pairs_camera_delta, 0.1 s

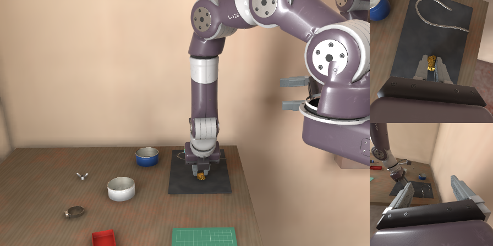R 303 -89 1145, -98 3 18, 11 -72 69, 94. L 47 141 1140, -1 59 81, 100 -4 5, 21. Camera 1383, -2 -93 -37

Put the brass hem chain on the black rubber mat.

R: position x=+0 y=+0 z=+0 rotation rx=+0.1 ry=+0.0 rz=+0.0 | L: position x=+0 y=+0 z=+0 rotation rx=+0.1 ry=+0.0 rz=+0.0 grip=+12
